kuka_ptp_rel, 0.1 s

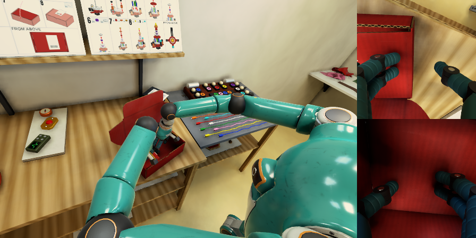R joints 88 23 -69 61 72 -80 -40, 573 -9 20, 7 2 -100, -10 99 1, 50, tips 0 -34 145, 12 33 147, -12 33 147. L joints 86 56 -70 98 74 -78 -34, 547 164 97, 20 -2 -98, 11 99 0, 48, tips 0 34 146, 12 -30 146, -12 -33 147. Torso joints 445. Base. Camera 237 421 701, 39 -64 -66, -76 -63 15

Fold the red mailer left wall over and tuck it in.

R: GRIP(58.3)
L: PTP_REL {A1 0.02, A2 -0.66, A3 -0.15, A4 -0.33, A5 -0.42, A6 0.01, A7 0.61}
L: GRIP(52.0)
L: SET_index({index_x 0.0, index_y -1.7, index_z 0.4})
